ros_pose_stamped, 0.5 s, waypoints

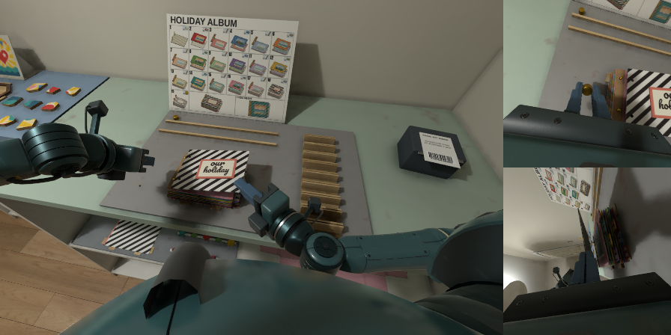R 387 -67 87, 89 44 -9, -5 -11 -99, 1. L 517 140 87, 58 -27 -77, -42 -91 0, 18. Base. Head -14 49. Camera 105 -19 470, 64 -16 -75, -25 -97 0
right_pose: {position: {x: 0.3873, y: -0.0673, z: 0.0869}, orientation: {x: -0.642, y: 0.364, z: -0.377, w: 0.560}}
right_gripper: {position: 0.0008}
left_pose: {position: {x: 0.5170, y: 0.1398, z: 0.0869}, orientation: {x: 0.919, y: -0.204, z: 0.330, w: 0.074}}
left_gripper: {position: 0.0179}
base: {forward: 0.0000, left: 0.0000, turn_left: 0.000}
head: {pan: -0.248, tilt: 0.849}

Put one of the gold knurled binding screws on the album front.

right_pose: {position: {x: 0.3894, y: -0.0639, z: 0.0844}, orientation: {x: -0.636, y: 0.370, z: -0.381, w: 0.560}}
right_gripper: {position: 0.0000}
left_gripper: {position: 0.0000}
base: {forward: 0.0000, left: 0.0001, turn_left: 0.000}
head: {pan: -0.246, tilt: 0.847}
